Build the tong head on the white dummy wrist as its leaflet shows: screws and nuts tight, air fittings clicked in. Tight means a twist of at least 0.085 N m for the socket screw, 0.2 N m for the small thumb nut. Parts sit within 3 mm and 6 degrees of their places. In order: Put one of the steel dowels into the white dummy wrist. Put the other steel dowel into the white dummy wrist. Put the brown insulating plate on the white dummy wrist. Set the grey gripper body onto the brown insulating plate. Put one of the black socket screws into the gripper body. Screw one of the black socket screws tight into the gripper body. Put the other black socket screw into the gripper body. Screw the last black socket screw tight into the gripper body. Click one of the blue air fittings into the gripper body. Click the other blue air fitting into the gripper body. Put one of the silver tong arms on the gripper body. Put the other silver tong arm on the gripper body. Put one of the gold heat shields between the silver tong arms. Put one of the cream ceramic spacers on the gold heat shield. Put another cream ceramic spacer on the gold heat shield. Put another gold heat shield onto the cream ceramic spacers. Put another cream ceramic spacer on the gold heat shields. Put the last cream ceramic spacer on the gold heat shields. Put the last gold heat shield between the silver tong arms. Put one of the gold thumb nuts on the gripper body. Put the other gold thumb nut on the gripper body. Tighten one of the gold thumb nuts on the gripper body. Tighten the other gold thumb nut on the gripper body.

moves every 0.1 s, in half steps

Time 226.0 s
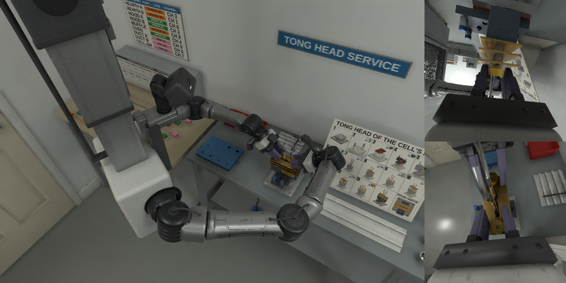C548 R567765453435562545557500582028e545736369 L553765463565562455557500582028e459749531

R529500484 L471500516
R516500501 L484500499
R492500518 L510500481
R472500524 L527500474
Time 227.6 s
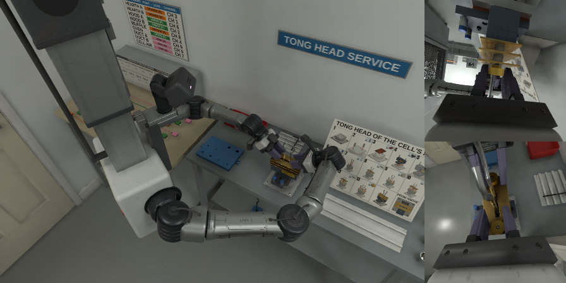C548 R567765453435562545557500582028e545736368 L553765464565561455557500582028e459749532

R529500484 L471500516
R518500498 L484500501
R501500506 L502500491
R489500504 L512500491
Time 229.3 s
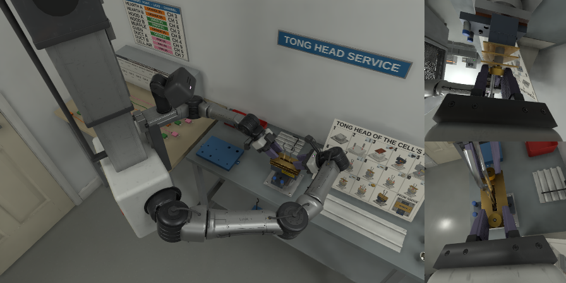C548 R568765453435562544557501582028e545736371 L552765463565562456556500583028e457750533

R469498517 L529500482
R482498500 L515498501
R508500480 L490500519
R529502473 L471500527
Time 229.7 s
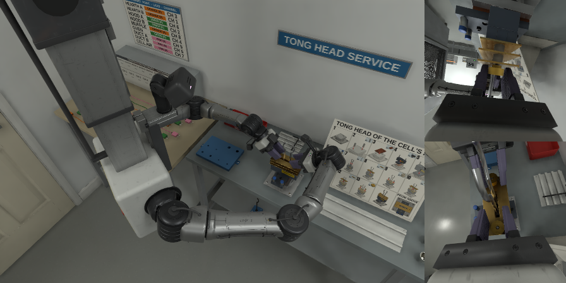C548 R567765453435562545557500582028e545736369 L553765464565562455557500582028e459749532

R531502481 L471500516
R516500501 L484500499
R490500519 L510500481
R472500524e500498498 L529500475
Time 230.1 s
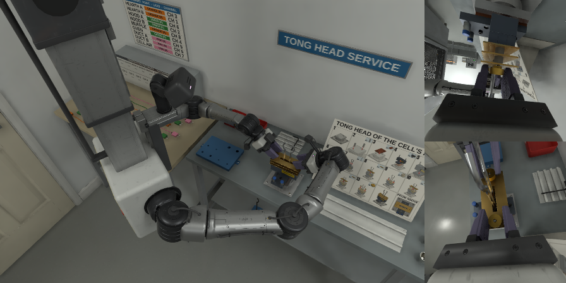C548 R568765453435562544557500582028e545736371 L552765463565562456556500583028e456750533

R470500515e502498489 L529500482e524490480
R484500499 L515500501
R508500480 L490500519
R529500473 L471502527
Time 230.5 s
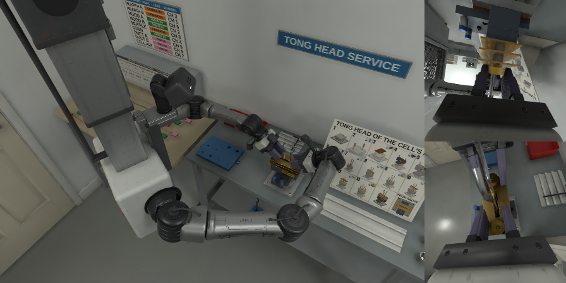C548 R567765453435562545557499582028e545736368 L553765464565561455557500582028e459749532

R531500483 L471502516
R516500501 L484502499
R491500516 L510500479
R472500524 L529500475
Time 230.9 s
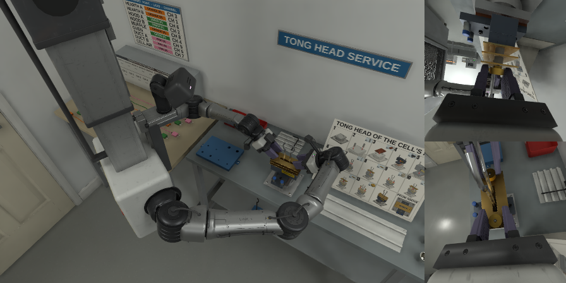C548 R569765453435562545557500582028e545735370 L551765464565562456556500583028e456749534

R470500515 L529498482
R483500497 L515500501
R510500481 L490500519
R529500475 L471502525
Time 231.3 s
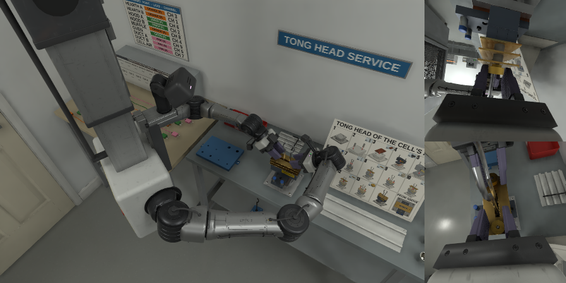C548 R566765454435562545557500582028e545736369 L554765463565562455557500582028e459749532

R529500484 L471502516
R516500501 L485500499
R492500518 L510498479
R472500524 L529500473
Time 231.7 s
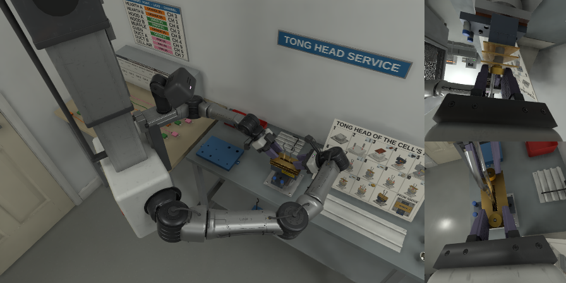C548 R569765452435562544557500582028e545735370 L551765464565562456556500583028e457750533

R469500517 L529500482
R484500499 L515500501
R508500482 L490500519
R528500476 L471500525
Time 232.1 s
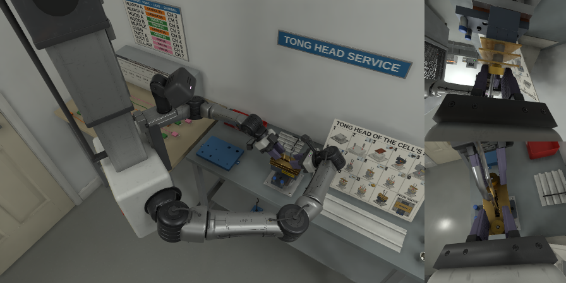C548 R567765453435562545557500582028e545736369 L553765464565562455557500582028e459749532

R529500484 L471500516
R516500501 L485500499
R492500518 L510500479
R472498524 L529500473
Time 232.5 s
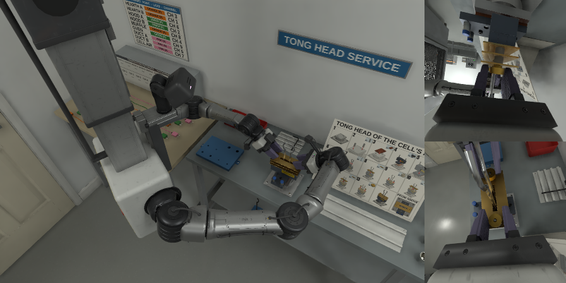C548 R568765453435562544557501582028e545736370 L552765463565562456556500583028e456750533

R471498516 L529500484
R484498499 L515498501
R508500480 L490500519e485494517
R527502474 L472500524
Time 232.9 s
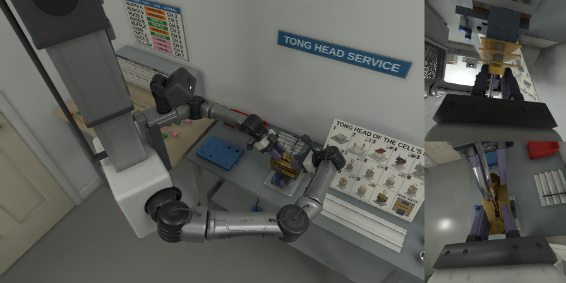C548 R567765453435562545557499582028e545736369 L553765464565561455557500582028e459749532

R529502484 L471500516
R518502498 L482500502
R500500508 L500500492
R489500506 L513500495
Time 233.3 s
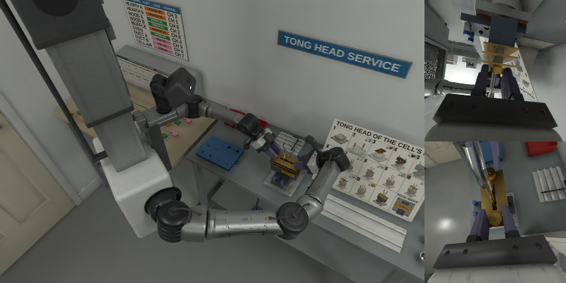C548 R569765452435562545557500582027e545736370 L551765464565562455557500582027e456749534

R486500503 L511500496
R494500501
Re502492500
hold
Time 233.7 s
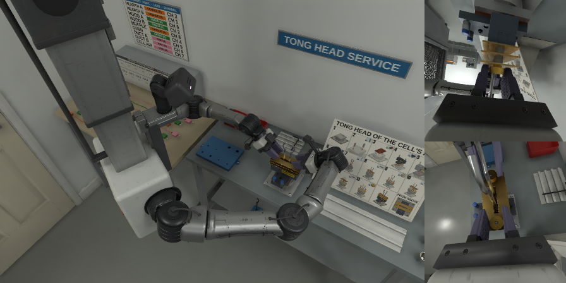C548 R568765453435562545557500582027e545736370 L551765464565562455557500582027e457749533

hold
R488500503 L515500495
R478500505 L523500493
R497500495 L503500503
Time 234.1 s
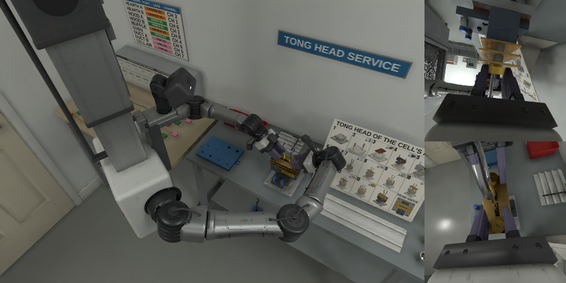C548 R566765453435562545557500582028e545735368 L554765463565562455557500582028e459749532

R521500481 L479500519
R526500486 L471500516
R516500501 L484500501
R492500518 L510500481
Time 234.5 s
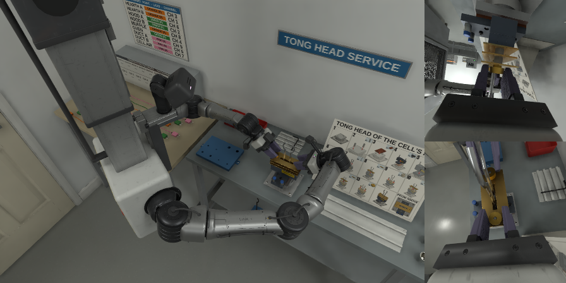C548 R570765452435562545557500582028e545735370 L550765464565562455557500582028e456750534

R472500524 L529500473
R470500515 L529500484
R484500499 L515500501
R508500480 L490500521
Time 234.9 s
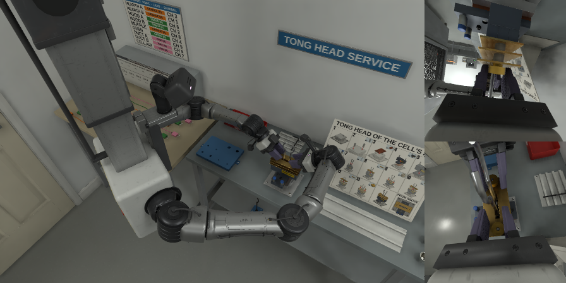C548 R565765454435562545557500582028e545736369 L554765462565562455557500582028e459749531

R528500476 L471500525
R529500484 L471500518
R518500498 L484500499
R492500518 L508500482
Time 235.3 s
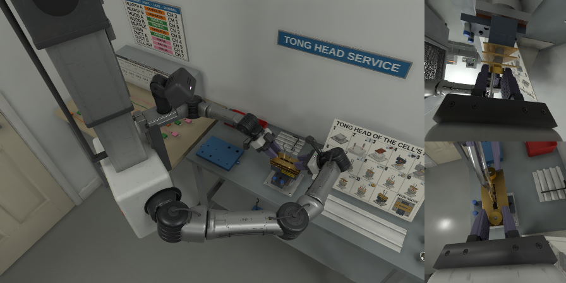C548 R570765452435562545557500582028e545735370 L550765465565562456556500583028e456750534

R473500526 L529500475
R471500516 L529498484
R483500497 L516498501
R508500482 L492500518e487494515
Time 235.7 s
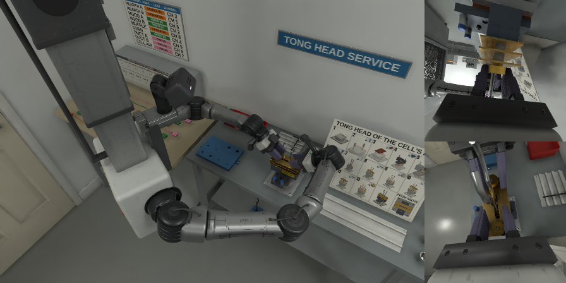C548 R565765454435562545557500582028e545736369 L554765462565562455557500582028e459749531

R528500476 L471502525
R529500484 L469502519
R516500501 L482500502
R492500518 L508500482
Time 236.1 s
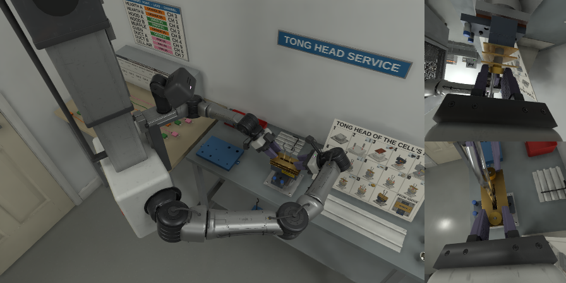C548 R570765452435562545557500582027e545735370 L550765465565562455556500583028e456749534

R472500524 L529498475
R470500515 L529500482
R482500500 L516500499
R506500482 L492502518
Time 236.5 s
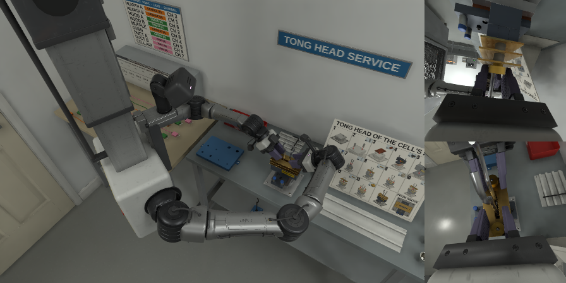C548 R565765454435562544557500582028e545736369 L555765462565562456557500582028e460749531

R529500473 L471500527
R531500483 L468500521
R518500498498500500503 L482500502
R501500506 L507500484
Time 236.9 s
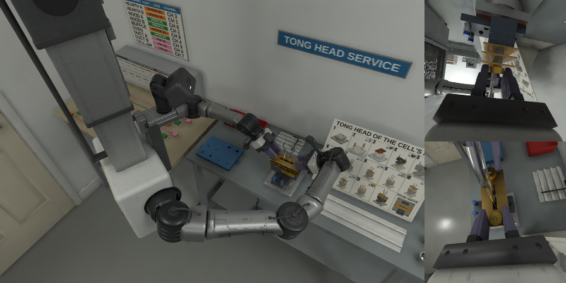C548 R570765452435562544557500582027e545736370 L550765465565562456556500583028e456750534

R489500504 L529500475
L529500482
R496500499 L516500499
L492500518
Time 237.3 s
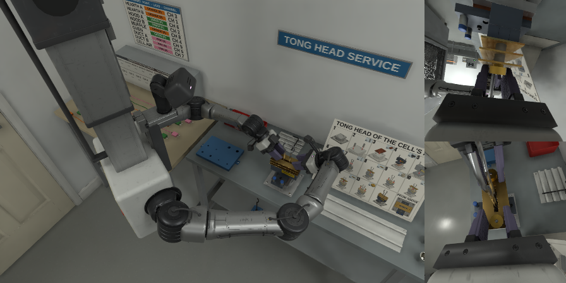C548 R568765452435562544557500582031e545736370 L554765462565562455557500582028e459749531

L471500527
L469500519
L480498504500500500504
L500498492
